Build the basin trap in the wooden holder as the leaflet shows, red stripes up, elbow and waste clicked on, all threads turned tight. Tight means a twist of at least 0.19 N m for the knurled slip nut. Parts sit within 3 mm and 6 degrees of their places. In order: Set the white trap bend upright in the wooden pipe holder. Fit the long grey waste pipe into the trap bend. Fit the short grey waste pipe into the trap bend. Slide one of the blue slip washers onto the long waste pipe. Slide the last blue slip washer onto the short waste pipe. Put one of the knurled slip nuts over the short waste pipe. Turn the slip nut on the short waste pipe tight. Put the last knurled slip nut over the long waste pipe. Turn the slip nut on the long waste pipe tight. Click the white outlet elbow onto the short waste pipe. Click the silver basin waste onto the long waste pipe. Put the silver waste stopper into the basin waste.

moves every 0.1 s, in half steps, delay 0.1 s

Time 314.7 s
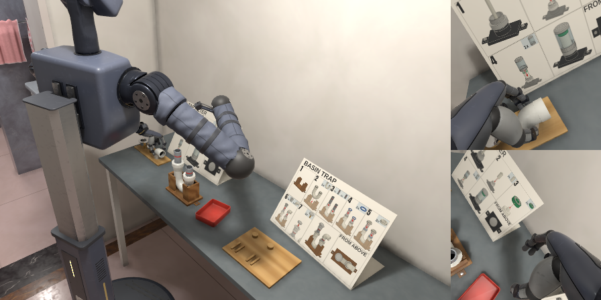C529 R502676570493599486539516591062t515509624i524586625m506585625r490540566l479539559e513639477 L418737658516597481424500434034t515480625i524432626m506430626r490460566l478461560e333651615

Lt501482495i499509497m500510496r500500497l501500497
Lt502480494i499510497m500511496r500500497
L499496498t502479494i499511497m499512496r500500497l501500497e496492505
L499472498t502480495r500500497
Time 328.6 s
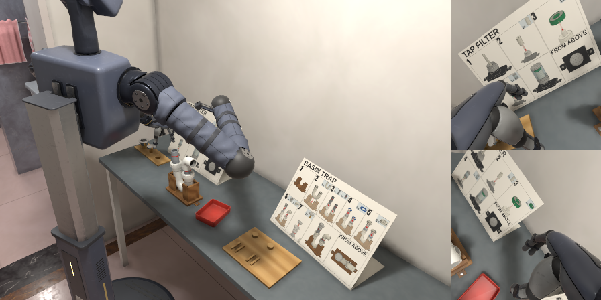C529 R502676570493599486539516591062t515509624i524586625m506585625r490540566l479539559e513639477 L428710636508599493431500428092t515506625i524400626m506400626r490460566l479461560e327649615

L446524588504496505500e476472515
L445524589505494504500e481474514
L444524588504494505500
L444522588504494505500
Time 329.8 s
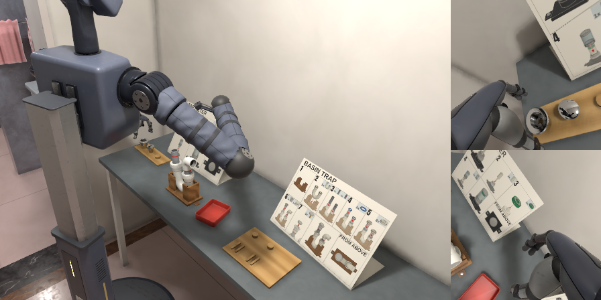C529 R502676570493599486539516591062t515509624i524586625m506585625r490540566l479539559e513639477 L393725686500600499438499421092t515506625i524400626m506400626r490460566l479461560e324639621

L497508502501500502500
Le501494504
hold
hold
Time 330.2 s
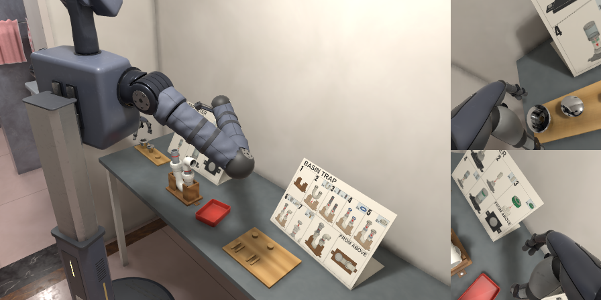C529 R502676570493599486539516591062t515509624i524586625m506585625r490540566l479539559e513639477 L392727688499600500438499421092t515506625i524400626m506400626r490460566l479461560e326639622

L502518499t500497500i500503500m500504500
L503536498
L505544496t500497500i500503500m500505500
L504544499500500497500t500497500i500503500m500505500
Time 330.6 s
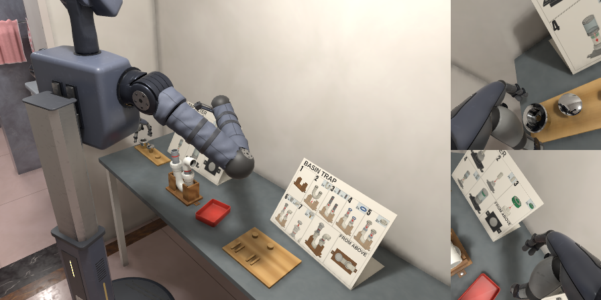C529 R502676570493599486539516591062t515509624i524586625m506585625r490540566l479539559e513639477 L392733687499600500438499421085t515503625i524403626m506404625r490460566l479461560e330642621

L503542500t500497500m500505500
L498538501i500502500m500505500
L498528501t500497500i500502500m500505500
L500518500m500505500
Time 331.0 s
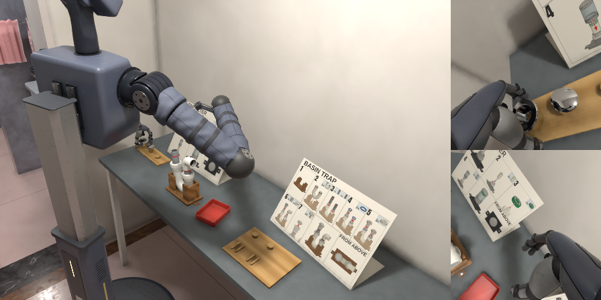C529 R502676570493599486539516591062t515509624i524586625m506585625r490540566l479539559e513639477 L393741687500600500438500421077t515500625i524406626m506409625r490460566l479461560e335645620

L500508500501500502500t500497500i500502500m500505500
Lm500505500
Lt500498500i500502500m500505500
Lt500498500m500505500
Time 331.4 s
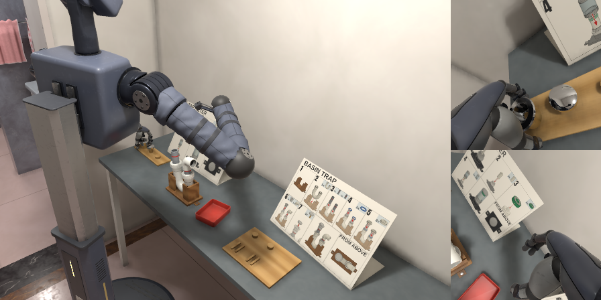C529 R502676570493599486539516591062t515509624i524586625m506585625r490540566l479539559e513639477 L393743687500600500438500421070t515497625i524408626m506416626r490460566l479461560e337646620

Li500502500m500505500
Lt500498500m500505500
Lt500498500i500502500m500505500
Lm500505500
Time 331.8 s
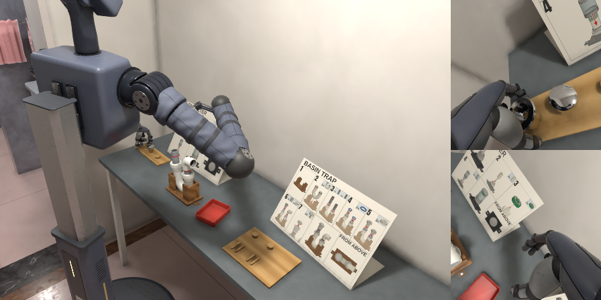C529 R502676570493599486539516591062t515509624i524586625m506585625r490540566l479539559e513639477 L393743687500600500438500421064t515495625i524410626m506422626r490460566l479461560e337646620

Lt500498500i500502500m500505500
Lm500505500
Lt500497500i500502500m500505500
Lm500505500
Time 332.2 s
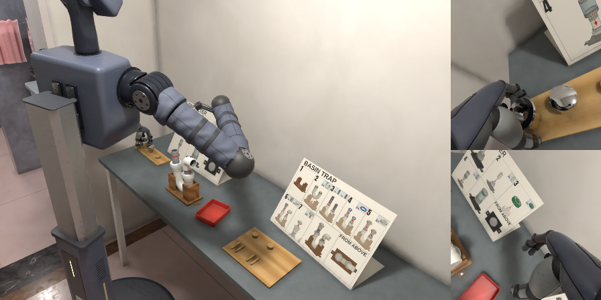C529 R502676570493599486539516591062t515509624i524586625m506585625r490540566l479539559e513639477 L393743687500600500438500421058t515493625i524412626m506428626r490460566l479461560e337646620

Li500502500m500506500
Lt500497499i500502499m500500499
L499500498i500502499
Lt500496500i500504500m500498500
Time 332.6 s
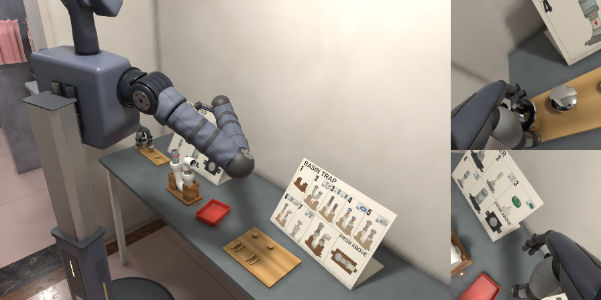C529 R502676570493599486539516591062t515509624i524586625m506585625r490540566l479539559e513639477 L393743687500600500438500421051t515489624i524415625m506431625r490460566l479461560e337646620

Lt500494500i500505500
Li500505500
Lt500495500i500505500
Lt499500500i500505500
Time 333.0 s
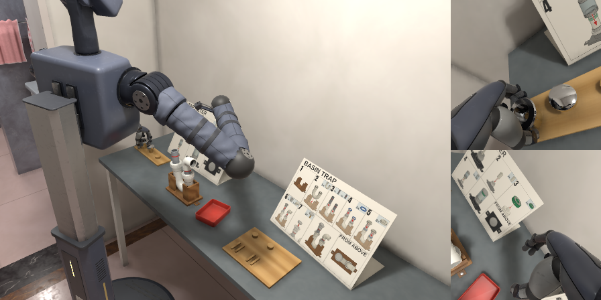C529 R502676570493599486539516591062t515509624i524586625m506585625r490540566l479539559e513639477 L392743687500600500438500421044t515484624i523420625m506431626r490460566l479461560e337646620

Lt500501500i500505500
Li500505500
Li500505500
Li500505500
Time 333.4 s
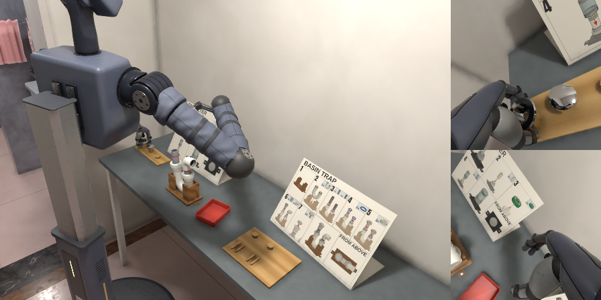C529 R502676570493599486539516591062t515509624i524586625m506585625r490540566l479539559e513639477 L392743687500600500438500421041t515485624i523428625m506431626r490460566l479461560e337646620

Li500505500
Li500505500
Lt500492499i500503499m500504499
Lt501483497i499506498m500508497r500500497l501500498
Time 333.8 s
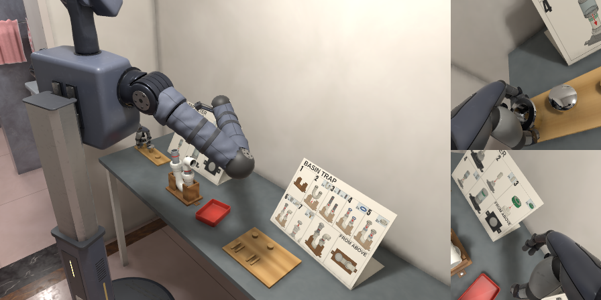C529 R502676570493599486539516591062t515509624i524586625m506585625r490540566l479539559e513639477 L393743687500600500438500421039t515485624i524431626m506431626r490460566l479461560e337646620

Lt501482497i499506498m500508497
Lt501482497i499509498m500508497r500500497l501499497
Lt501479495i499511497m500510496r500500497l501500497
Lt502477495i498512497m500511496l501500497
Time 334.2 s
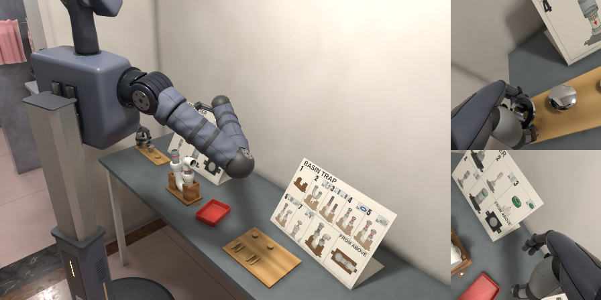C529 R502676570493599486539516591062t515509624i524586625m506585625r490540566l479539559e513639477 L392743687500600500438500421034t515481624i524431625m506433625r490460563l479461557e337646620

Lt502476495i498514497m500513496r500500497l500500498
Lr500500497l500500498
Lt502476494i498514496l500500498
Lr500499497l500499498
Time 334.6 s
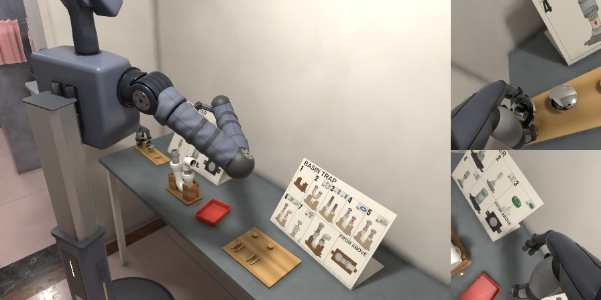C529 R502676570493599486539516591062t515509624i524586625m506585625r490540566l479539559e513639477 L392742687500600500438500421033t515480624i524431626m507433625r490460559l479461554e337646620

L500496500
L502474499
L505448494r499499499l500499499
L520438470499502498500
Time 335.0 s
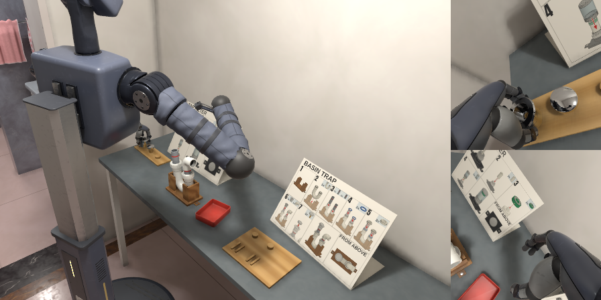C529 R502676570493599486539516591062t515509624i524586625m506585625r490540566l479539559e513640477 L393739687499600500438500421033t515480624i524431625m507433625r490459557l479460552e335645620

L537440442498504497500t503474493i498514496m499513494r500499499l500499499
L547444427499504496500t503471491i498516495m499515493r500499499l500499499
L552450420500504497500t503467490i498518495m499517493
L554454419498504497500t503466489i498519494m499517493e481500492
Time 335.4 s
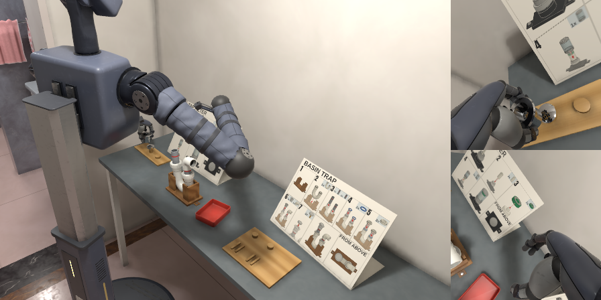C529 R502676570493599486539516591062t515509624i524586625m506585625r490540566l479539559e513639477 L402725672502600500436501423033t516480624i524431625m506434625r490458556l478458551e323644617

L554454419498504497500r500499500
L551456419498506497500
L552458416498506497500
L550456417499506496500
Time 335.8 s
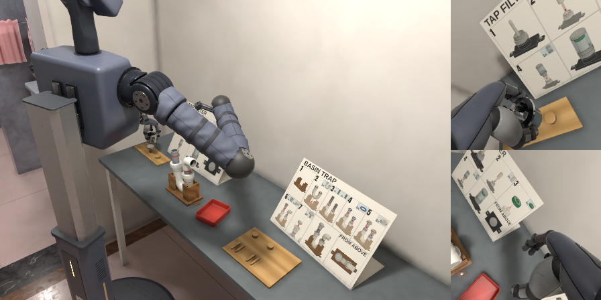C529 R502676570493599486539516591062t515509624i524586625m506585625r490540566l479539559e513639477 L413716657504600499434502425032t516480624i524431625m505433625r490457556l478458551e321644616

L552456416
L550456417498504497500e519512498
L549456415498506497500e523512500
L549456415498506497500e528516497
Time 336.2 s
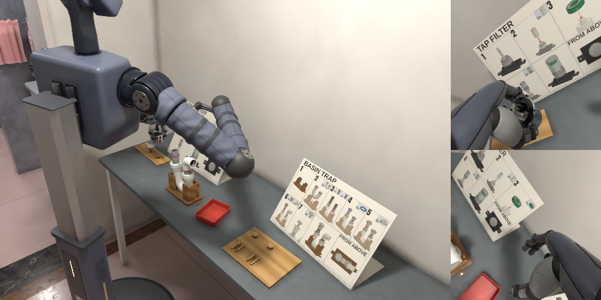C529 R502676570493599486539516591062t515509624i524586625m506585625r490540566l479539559e513640477 L425705637507600499431504428032t516480624i524431625m505433625r490457556l478458551e324648615

L549456415498506497500e535520493
L546456415500506497500e540520493
L545456413500504497500e545522493
L545456413498504497500
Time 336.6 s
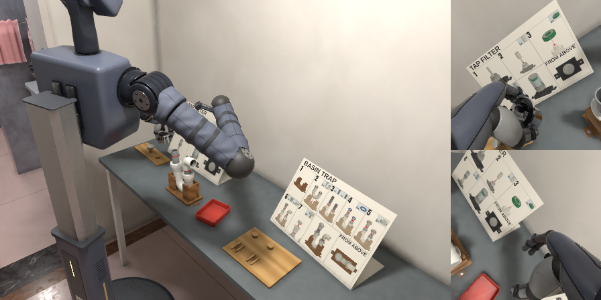C529 R502676570493599486539516591062t515509624i524586625m506585625r490540566l479539559e513639477 L436696618509600498429505430032t516480624i524431625m505433625r490457556l478458551e333653613

L546454415498506497500
L543454415498506497500
L540458420498506497500
L529482438
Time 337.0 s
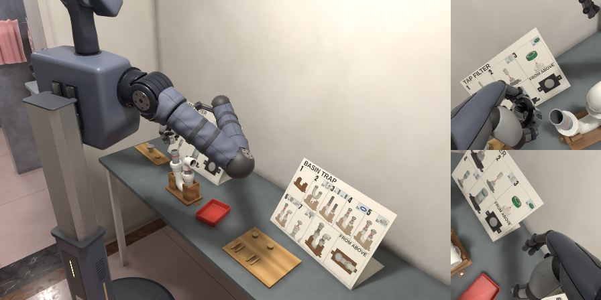C529 R502676570493599486539516591062t515509624i524586625m506585625r490540566l479539559e513640477 L444687602512599496426506433032t516480624i524431625m505433625r490457556l478458551e343657611

L518504464
L507508482500502500500
hold
L498500501499500498500
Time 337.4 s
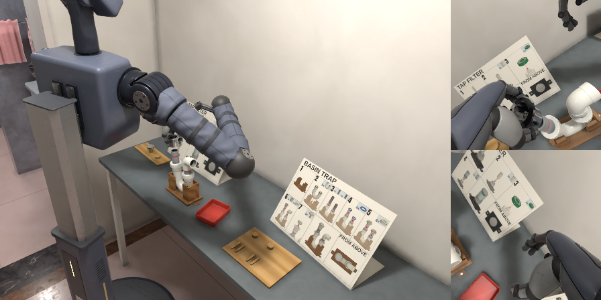C529 R502676570493599486539516591062t515509624i524586625m506585625r490540566l479539559e513640477 L448687595512599496425506434032t516480624i524431625m505433625r490457556l478458551e349660608

hold
hold
L500514500
L501528502e494500499
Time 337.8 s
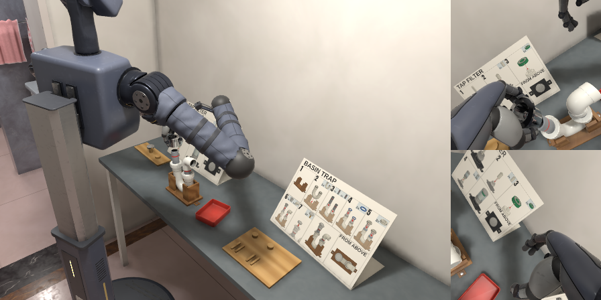C529 R502676570493599486539516591062t515509624i524586625m506585625r490540566l479539559e513640477 L448687595513599495425507434032t516480624i524431625m505433625r490457556l478458551e349660608

L500530500
L500522500
L502518499
L502518499
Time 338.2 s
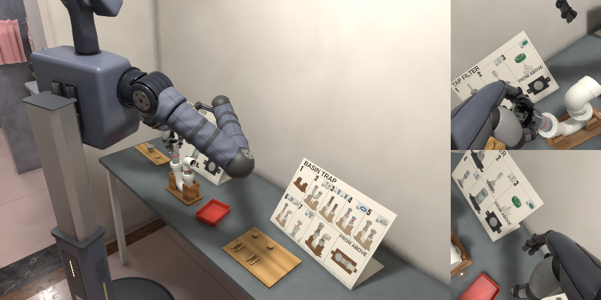C529 R502676570493599486539516591062t515509624i524586625m506585625r490540566l479539559e513639477 L448693595513599495425506434032t516480624i524431625m505433625r490457556l478458551e348660607

L502518496
L502516499
L500508500
hold
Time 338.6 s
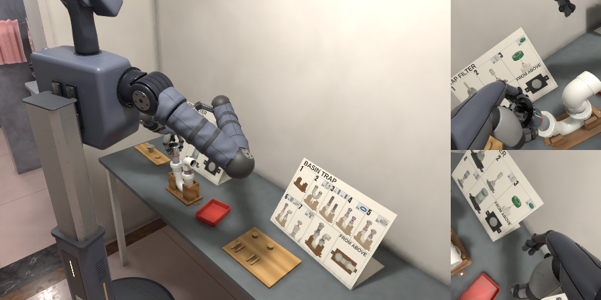C529 R502676570493599486539516591062t515509624i524586625m506585625r490540566l479539559e513639477 L449697595513599495425506434032t516480624i524431625m505433625r490457556l478458551e347661606

hold
L500502500
L500508500
L500514500
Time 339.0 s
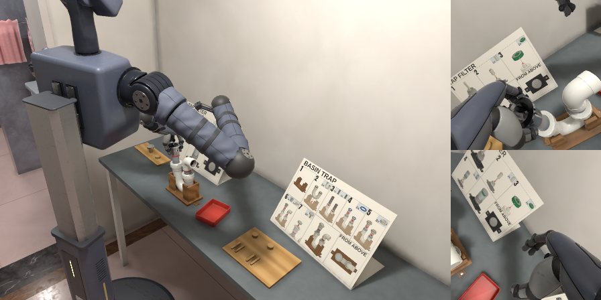C529 R502676570493599486539516591062t515509624i524586625m506585625r490540566l479539559e513639477 L449697595513599495425507434032t516480624i524432625m505434625r490457556l478458551e347661605

L500518500
L498522501
L498524501
L499524498
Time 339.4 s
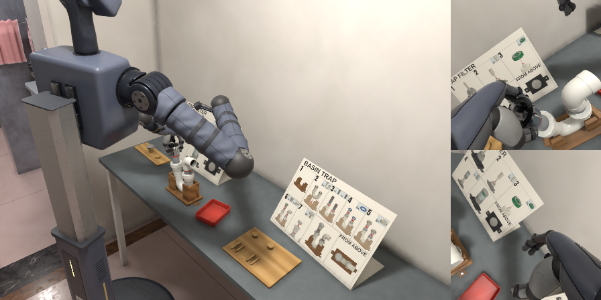C529 R502676570493599486539515591062t515509624i524586625m506585625r490540566l479539559e513639477 L449698595514599496425508434032t515480624i524432625m505434625r490457556l478458551e347662605

L499524498t503465489i497517495
L499524498500500503500
L499524498
L499526498
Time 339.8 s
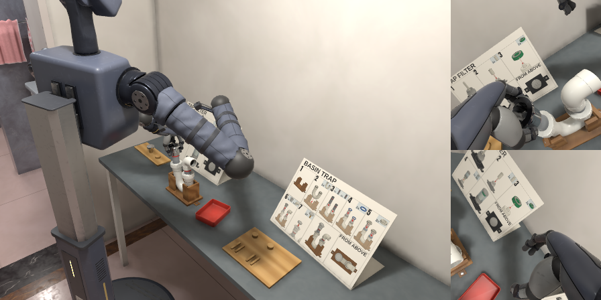C529 R502676570493599486539515591062t515509624i524586625m506585625r490540566l479539559e513639477 L449698595514599496425508434032t515480624i524432625m505434624r490457556l478458551e347662605

hold
hold
hold
L501518494501500504500
L504514492503500508500
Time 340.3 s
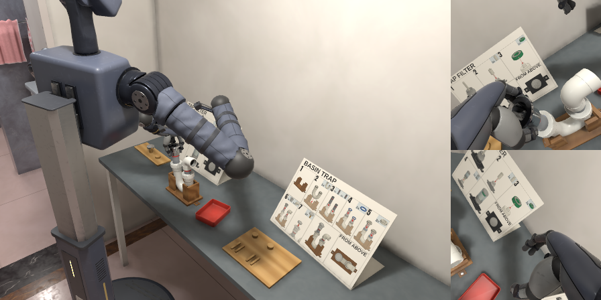C529 R502676570493599486539515591062t515509624i524586625m506585625r490540566l479539559e513640477 L449699595514599496425508434032t515480624i524432625m505434624r490457556l478458551e347662605

L509510488503500508500
L510508487502500506500
L510504487502500506500
L511502484502500506500
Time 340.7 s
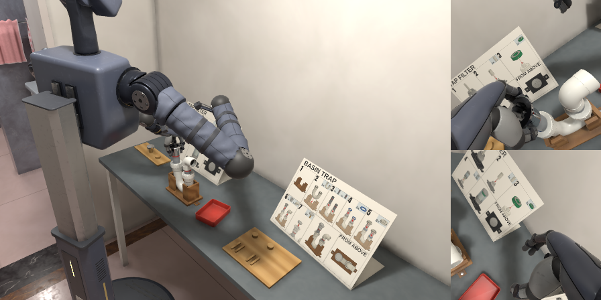C529 R502676570493599486539516591062t515509624i524586625m506585625r490540566l479539559e513640477 L450698594509600499425506434032t514480624i523432625m505434625r490457556l478458551e351663604

L514498482502502506500
L514496482502502506500
L512496486502500506500
L509496488504500505500
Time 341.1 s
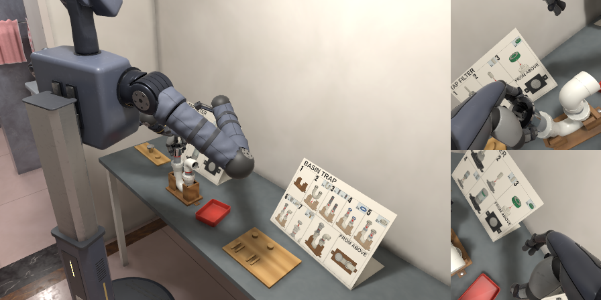C529 R502676570493599486539516591062t515509624i524586625m506585625r490540566l479539559e513640477 L452697592506600501425505434032t514480624i524432625m505434625r490457556l478458551e355663603

L505498494
hold
L500500497
hold
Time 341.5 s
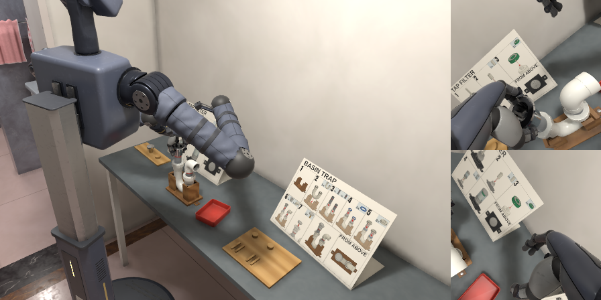C529 R502676570493599486539516591062t515509624i524586625m506585625r490540566l479539559e513639477 L453696591504600503425505434032t514480624i524432625m505434625r490457556l478458551e358663603

hold
L500502500
L498502501
L497502502
L497502502
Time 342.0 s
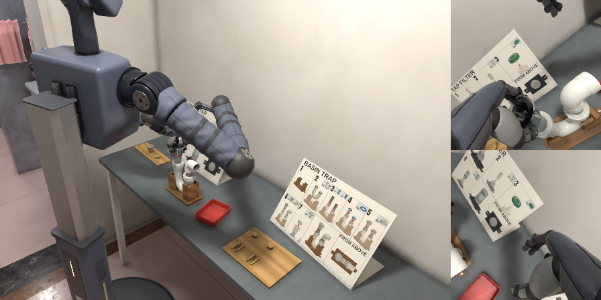C529 R502676570493599486539516591062t515509624i524586625m506585625r490540566l479539559e513639477 L453696591504600503425505434032t515480624i524432625m505434625r490457556l478458551e358663603

L497502502
L498502504
hold
L498502501
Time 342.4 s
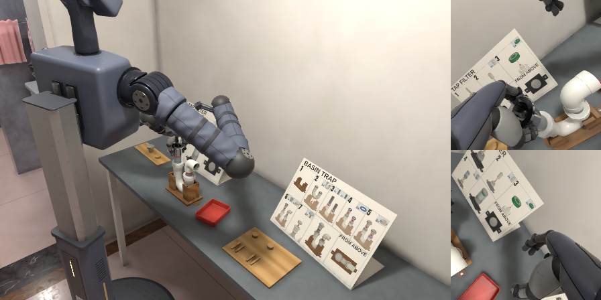C529 R502676570493599486539516591062t515509624i524586625m506585625r490540566l479539559e513639477 L452696592504600503425505434032t515480624i524432625m505434625r490457556l478458551e357663603

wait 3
L497502500
hold
L498502501
Lt505465488
hold
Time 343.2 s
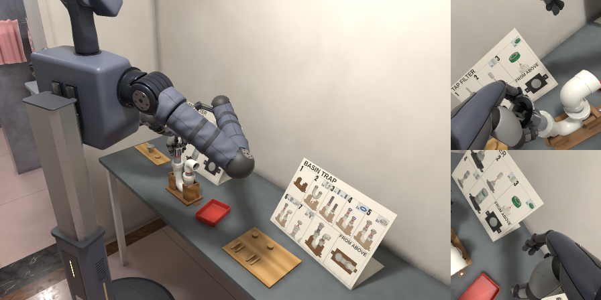C529 R502676570493599486539516591062t515509624i524586625m506585625r490540566l479539559e513639477 L452697592504600503425505434032t515480624i524432625m505434625r490457556l478458551e356663603

Lt503473493i498513496m501512495
Lt500491499i499505499m500504499
Lt499501500i500499500m500499500
Lt499502500i500498500m499498500
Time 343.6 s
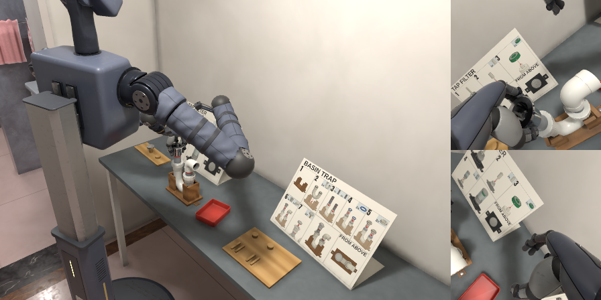C529 R502676570493599486539516591062t515509624i524586625m506585625r490540566l479539559e513639477 L452697592504600503425505434034t516481624i524431625m505434625r490457556l478458551e356663603

Lt500502500i500497500m500497500
Lt500503500i500496500m500496500
Lt500510500i500488500m500486500r500502503l500502504
Lt500516500i500481500m501479501r500501503l500501503
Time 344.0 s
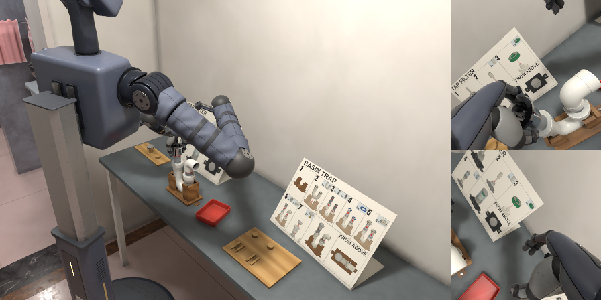C529 R502676570493599486539516591062t515509624i524586625m506585625r490540566l479539559e513640477 L452697592504600502425505434042t515485624i524427625m505429625r490457556l478458551e356663603

Lt500513500i500483500m501482500r500502507l501502506
Lr500500504l501500503
Lt500502500m501496500r500501503l500500503
Lr500500503l500500502
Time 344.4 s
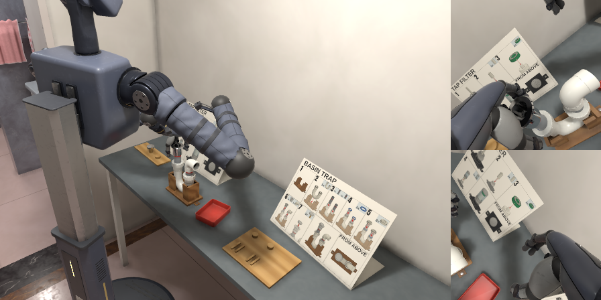C529 R502676570493599486539516591062t515509624i524586625m506585625r490540566l479539559e513639477 L452697592504600503425505434076t515499624i524408626m506408625r490459562l478460557e356663603

Lr500500503
Lr500500504
Lr500500504l501500501
Lr500501504
Lr500501504
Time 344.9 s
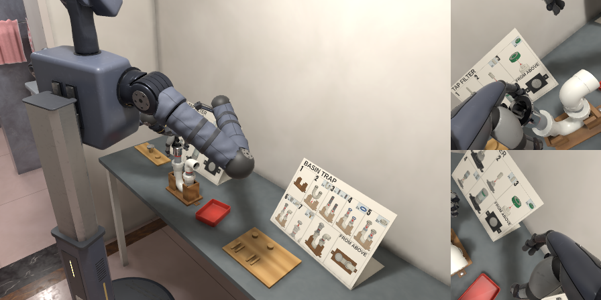C529 R502676570493599486539516591062t515509624i524586625m506585625r490540566l479539559e513639477 L452696592504600503425505434076t515499625i524408626m506408626r490459565l478460559e356663603

hold
Lr499500502l500501501
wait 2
Lr500500501
L500500497
L500476497r500499500
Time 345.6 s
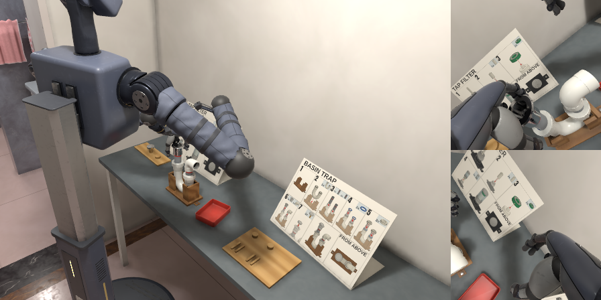C529 R502676570493599486539516591062t515509624i524586625m506585625r490540566l479539559e513639477 L452696592504600503425505434076t515499625i524408626m506408626r490460567l479461560e356663603

L500450503e512486516
L492440519498500501500r500500499
L483450538r500500499
L471488562
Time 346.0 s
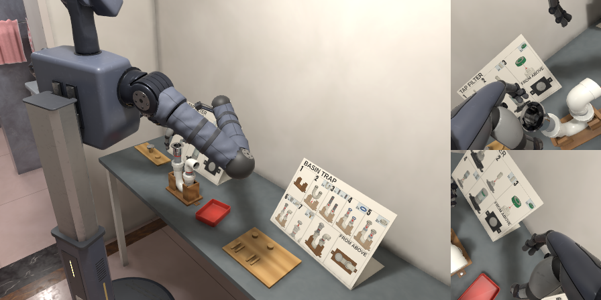C529 R502676570493599486539516591062t515509624i524586625m506585625r490540566l479539559e513639477 L451686594504600502425504434076t515499625i524408626m506408626r490460567l479461560e358660606

L460526580498498501500r500500499
L455546589
L455546589498498501500e430478520
L455546587e437474520
